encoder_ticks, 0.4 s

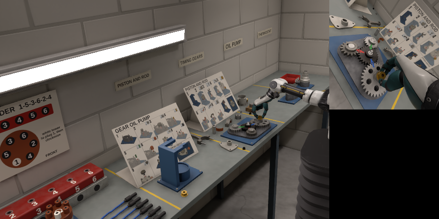R joints 22 47 74 62 -67 -30, 502 -526 897, 0 0 -100, 96 28 0, 17, tips 14 32 124, 24 65 125, 6 63 124, -11 42 56, -22 42 51. Torso joints 390. Base. Camera -34 1189 1695, 54 -75 -38, -83 -55 -9
2294,2587,2894,2750,1286,1708,17,14,32,124,24,65,125,6,63,124,-11,42,56,-22,42,51,390,0,0,2048

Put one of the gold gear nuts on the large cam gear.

2210,2521,3025,2365,1307,2291,2,16,45,120,22,56,122,6,59,124,-11,43,56,-21,41,52,390,0,0,2048
